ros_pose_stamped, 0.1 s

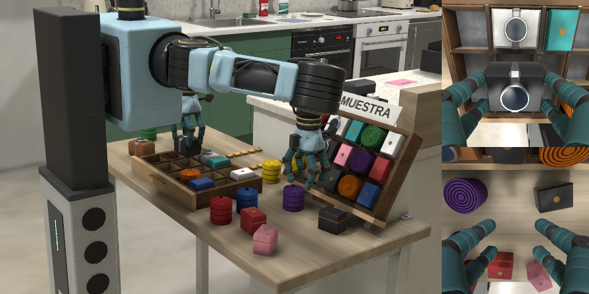R 383 -256 120, 0 0 -100, 1 -100 0, 44, tips 19 -30 131, 19 30 131, -19 30 131, -19 -30 131. L 303 178 124, 0 0 -100, 1 -100 0, 63, tips 19 39 131, 19 -40 131, -19 -40 131, -19 39 131. Base. Camera -554 -1282 662, 53 79 -32, 83 -55 1
right_pose: {position: {x: 0.3830, y: -0.2565, z: 0.1201}, orientation: {x: -1.000, y: -0.006, z: 0.002, w: 0.000}}
right_gripper: {position: 0.0437}
right_thumb: {thumb_x: 0.0186, thumb_y: -0.0298, thumb_z: 0.1312}
right_index: {index_x: 0.0186, index_y: 0.0300, index_z: 0.1314}
right_middle: {middle_x: -0.0186, middle_y: 0.0296, middle_z: 0.1306}
right_ring: {ring_x: -0.0186, ring_y: -0.0303, ring_z: 0.1312}
left_pose: {position: {x: 0.3031, y: 0.1781, z: 0.1244}, orientation: {x: 1.000, y: 0.005, z: 0.001, w: 0.000}}
left_gripper: {position: 0.0628}
left_thumb: {thumb_x: 0.0189, thumb_y: 0.0389, thumb_z: 0.1310}
left_index: {index_x: 0.0186, index_y: -0.0401, index_z: 0.1311}
left_middle: {middle_x: -0.0186, middle_y: -0.0399, middle_z: 0.1311}
left_ring: {ring_x: -0.0186, ring_y: 0.0392, ring_z: 0.1314}
base: {forward: 0.0000, left: 0.0000, turn_left: 0.000}

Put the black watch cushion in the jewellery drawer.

right_pose: {position: {x: 0.3829, y: -0.2566, z: 0.1201}, orientation: {x: -1.000, y: -0.006, z: 0.002, w: 0.000}}
right_gripper: {position: 0.0435}
right_index: {index_x: 0.0186, index_y: 0.0299, index_z: 0.1315}
right_middle: {middle_x: -0.0186, middle_y: 0.0294, middle_z: 0.1306}
right_ring: {ring_x: -0.0186, ring_y: -0.0302, ring_z: 0.1313}
left_pose: {position: {x: 0.3033, y: 0.1784, z: 0.1210}, orientation: {x: 1.000, y: 0.000, z: 0.000, w: 0.000}}
left_gripper: {position: 0.0481}
left_thumb: {thumb_x: 0.0189, thumb_y: 0.0299, thumb_z: 0.1300}
left_index: {index_x: 0.0186, index_y: -0.0262, index_z: 0.1301}
left_middle: {middle_x: -0.0186, middle_y: -0.0260, middle_z: 0.1301}
left_ring: {ring_x: -0.0186, ring_y: 0.0261, ring_z: 0.1303}
base: {forward: 0.0001, left: -0.0001, turn_left: 0.000}
